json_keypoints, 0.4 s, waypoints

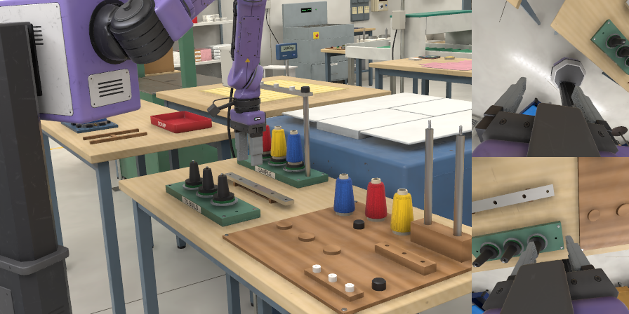R 445 -208 142, -1 0 -100, -42 -91 0, 60. L 360 330 363, 0 0 -100, 0 -100 0, 94. Base. Camera -784 -1088 534, 77 58 -25, 59 -81 -6
{"right": {"points": [445.8, -208.0, 262.2, 462.0, -171.5, 142.1, 428.0, -244.2, 142.3]}, "left": {"points": [360.4, 330.1, 483.3, 360.5, 272.9, 363.4, 360.5, 386.9, 363.2]}, "base": [0.0, 0.0, 0.000]}

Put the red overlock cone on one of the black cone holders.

{"right": {"points": [495.8, -376.2, 271.4, 511.8, -340.2, 151.2, 477.9, -412.8, 151.6]}, "left": {"points": [360.2, 329.7, 483.6, 360.3, 272.7, 363.6, 360.3, 386.7, 363.6]}, "base": [-0.2, 0.0, 0.000]}
